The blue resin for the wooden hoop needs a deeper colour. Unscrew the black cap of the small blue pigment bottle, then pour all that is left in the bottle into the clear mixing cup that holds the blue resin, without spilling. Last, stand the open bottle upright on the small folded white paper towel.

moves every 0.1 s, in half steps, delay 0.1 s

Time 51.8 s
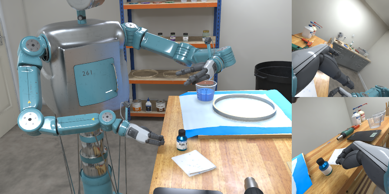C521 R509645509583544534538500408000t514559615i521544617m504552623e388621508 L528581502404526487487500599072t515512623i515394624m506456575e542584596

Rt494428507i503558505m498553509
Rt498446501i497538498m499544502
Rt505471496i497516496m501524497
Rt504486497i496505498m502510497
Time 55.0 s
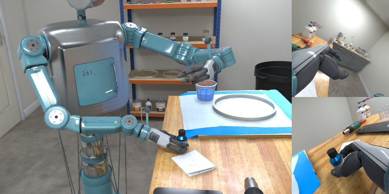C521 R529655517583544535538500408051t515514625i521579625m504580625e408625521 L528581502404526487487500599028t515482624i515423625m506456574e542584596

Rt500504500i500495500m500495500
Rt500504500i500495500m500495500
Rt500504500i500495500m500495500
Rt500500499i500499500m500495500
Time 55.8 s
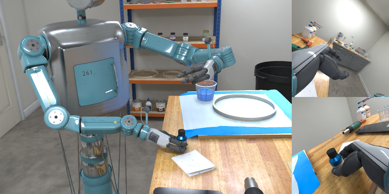C521 R528655517583544534538500408038t515519624i521571625m504572625e408625521 L528581502404526487487500599029t515483624i515423625m506456574e542584596

hold
Rt504540485i499473491m500485496
R500494500
R497484499m501485495
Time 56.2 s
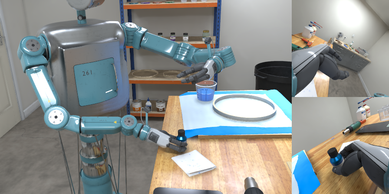C521 R528655517583544535538500408035t516521624i521571625m504571625e408625521 L528581502404526487487500599029t515483624i515423625m506456574e542584596

R495468498
R488444497e486482464
R481420496e483474451
R474404492498500501500e479466444
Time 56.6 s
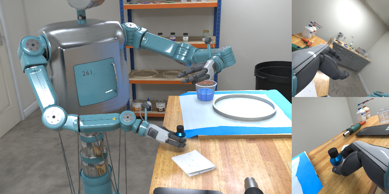C521 R527648517583544534538500408035t516521624i520571625m504571625e406623517 L528581502404526487487500599029t515483624i515423625m506456574e542584596

R466398489498500505500
R460396485497498508500
R458402484496494511500
R461414482494482511500e475430430
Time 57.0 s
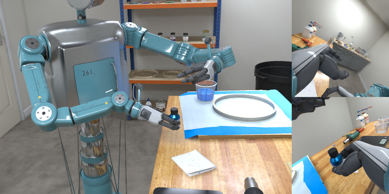C521 R520627515582547534538500408035t516521624i520571625m504571625e401615505 L528581502404526487487500599029t515483624i515423625m506456574e542584596

R465426480494470511500e469414426
R468434477495464509500e466408432
R470440476495462509500
R473448475494462507500t503540485
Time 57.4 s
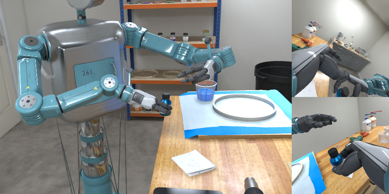C521 R512611511570555545554500416035t516521624i520571625m504571625e395598491 L528581502404526487487500599029t515483624i515423625m506456574e542584596

R480452474495462504500
R483458472499462503500
R490466472503462501500
R498474470504462498500
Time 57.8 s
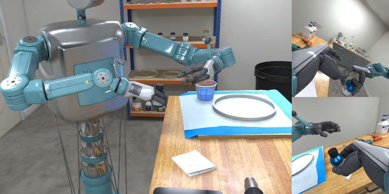C521 R506601507553559561575500434035t515521624i520571625m504571625e390580483 L528581502404526487487500599029t515483624i515423625m506456574e542584596

R508480473507462495500
R515488476512462492500
R522496479515466494500
R525502482515470494500
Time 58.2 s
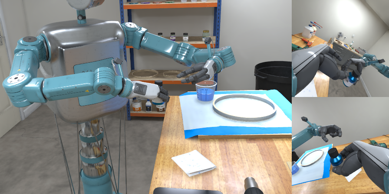C521 R507596501536554576590500457035t515521624i520571625m504571625e396581484 L528581502404526487487500599029t515483624i515423625m506456574e542584596

R524504485513476494500
R517504490509484496500
R511502495505492498500
hold
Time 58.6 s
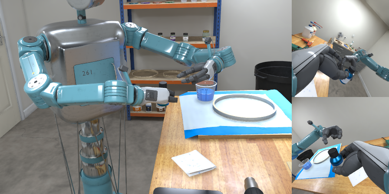C521 R511597498523545586597500474035t515521624i520571625m504571625e410584490 L528581502404526487487500599029t515483624i515423625m506456574e542584596

hold
L492506497503500501500t500499500i500501500
Rt502540485 L481512496t500496500i500502500
L468516492503500503500t501490499i501508499m500500498
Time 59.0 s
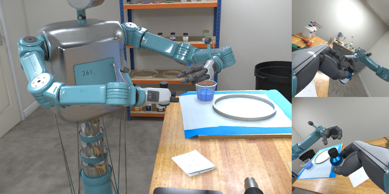C521 R512597498522544587597500475035t515521624i520571625m504571625e412584490 L528581502404526487487499599029t515483624i515423625m506456574e542584596

L461518491506500504500t500498500i500501500m500500499
L455518492t500502500m500500501
L453514492503500503500m500500501
L457510493
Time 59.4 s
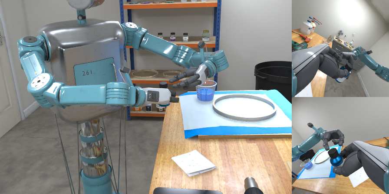C521 R511597498522544587597500475035t513521624i520570625m504571625e412584490 L520585500404524488487496599023t515478624i516426625m506457573e541587597

L462506493e501504506
L472504495e502500505
L484500498e502502504
hold
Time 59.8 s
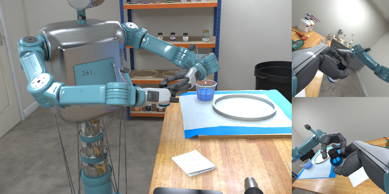C521 R511597498522544587597500475035t513521624i520570625m504571625e411584490 L512587498404524488487495599026t515481624i515425625m506457574e541589598

hold
Rt505540485
hold
L497502499t500496500i500502500
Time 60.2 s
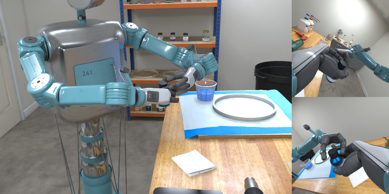C521 R511597498523544587597500475035t513521624i520570625m504571625e411584490 L511586498404524488487495599026t515481624i515425625m506457574e541589598

L492504497500500496500t500494500i500504500
L486504498500500491500
L488504499t500495500i500504500
L495502498501500497500t500496500i500504500
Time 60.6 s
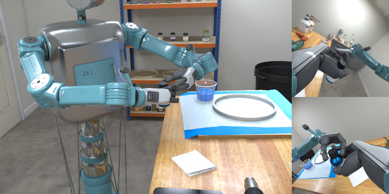C521 R511597498523544587597500475035t513521624i520570625m504571625e411584490 L510587498404527488486496599020t515477624i515428625m506457574e541589598

L497502499t500496500i500504500
Lt500496500i500504500
L496502500t500496500i500504500
Lt500496500i500504500
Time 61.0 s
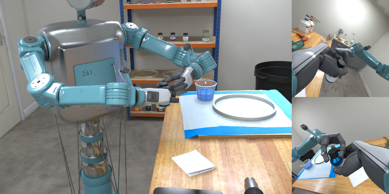C521 R511597498523544587597500475035t513521624i520570625m504571625e411584490 L509587498405528488486496599013t515472624i516432625m506457574e541589598

Rt506540485 L496502500t500496500i500504500
L495502498t500496500i500504500
L493502499t500496500i500504500
L491502500t500501500i500504500
